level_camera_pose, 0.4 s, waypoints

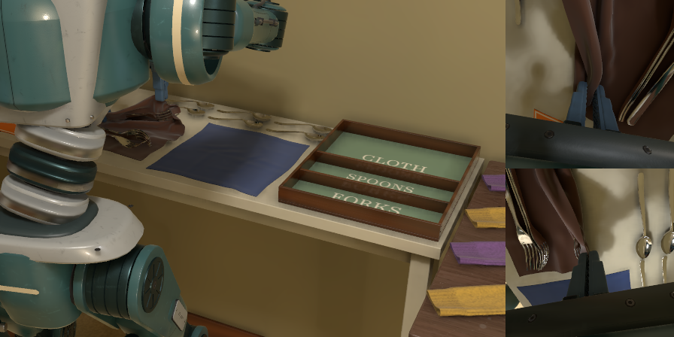R -195 638 1563, 1 100 0, 43 0 90, 2. L -331 699 1591, 15 94 30, -40 33 -85, 10. Base. Camera 719, 0 46 89, 100 -1 0
R451660641501600500543500590002 L417675648515594530460533415010 B500500500

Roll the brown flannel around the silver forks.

R451660641501600500543500590005 L417675648515594530460534415007
